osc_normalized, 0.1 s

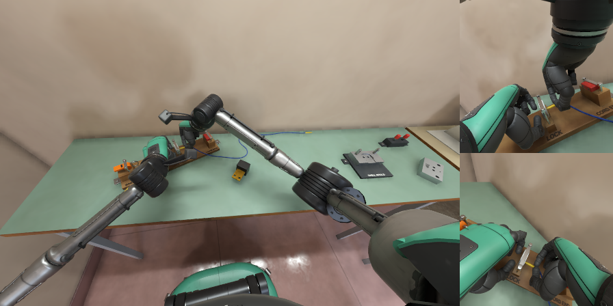R 556 52 43, -16 21 -96, 94 33 -9, 0, tips 17 37 106, 19 52 108, 7 44 67, -10 42 60, -22 40 54. L 542 100 42, 48 -16 -86, -85 -30 -42, 4, tips 18 -33 106, 18 -61 108, 6 -44 74, -10 -40 66, -21 -39 60. Base. Head -11 40. Camera 152 -17 460, 64 -15 -76, -19 -98 3

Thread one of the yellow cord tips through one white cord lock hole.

[-0.006, 0.003, 0.003, 0.000, 0.000, 0.000, 0.99, 0.000, 0.000, 0.000, 0.000, 0.000, 0.000, 0.000, 0.000, 0.000, 0.000, 0.000, 0.000, 0.000, 0.000, 0.000, 0.007, -0.003, -0.003, 0.000, 0.000, 0.000, 0.90, 0.000, 0.000, 0.000, 0.000, 0.000, 0.000, 0.000, 0.000, 0.000, 0.000, 0.000, 0.000, 0.000, 0.000, 0.000, 0.000, 0.000, 0.000, 0.000, 0.000]
